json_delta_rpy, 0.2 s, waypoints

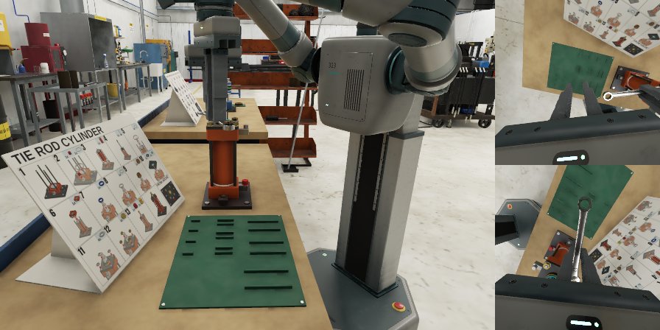R 602 11 280, 0 0 -100, 99 -15 0, 17. L 683 185 319, 0 0 -100, -15 -99 0, 25. Base. Camera 962 745 430, -50 -80 -33, -85 53 1

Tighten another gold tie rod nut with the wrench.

{"right": {"position": {"x": 5.9, "y": -22.0, "z": 18.1}, "rotation": {"roll": 0.0, "pitch": 0.1, "yaw": 28.5}, "grip": 0.00}, "left": {"position": {"x": 0.3, "y": -0.5, "z": -0.2}, "rotation": {"roll": 0.1, "pitch": 0.0, "yaw": 0.0}}, "base": {"forward": 0.3, "left": 0.1, "turn_left": 0.0}}
